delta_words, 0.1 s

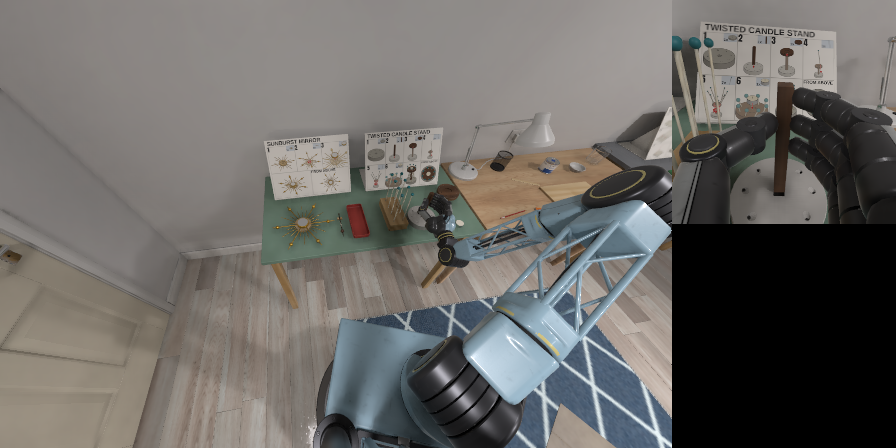R 428 746 694, -7 -1 100, 100 -1 7, 11, tips 0 -18 175, 30 16 178, 0 16 178, -30 16 178. Base. Camera 1671, 0 79 61, 100 0 0

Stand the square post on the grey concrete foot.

R right 1 down 3 near 1 close 11t500512496i500492497m500494498r500494498 B500500500
